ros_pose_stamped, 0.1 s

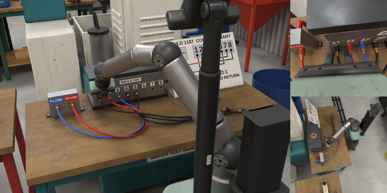R 659 300 85, 58 -1 -81, -2 -100 0, 29. Camera -698 524 774, 85 -28 -46, -32 -95 -3
pose: {position: {x: 0.6586, y: 0.3004, z: 0.0852}, orientation: {x: 0.952, y: -0.008, z: 0.306, w: 0.003}}
gripper: {position: 0.0287}

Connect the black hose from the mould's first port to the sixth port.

pose: {position: {x: 0.6329, y: 0.2667, z: 0.1042}, orientation: {x: 0.950, y: -0.062, z: 0.305, w: 0.020}}
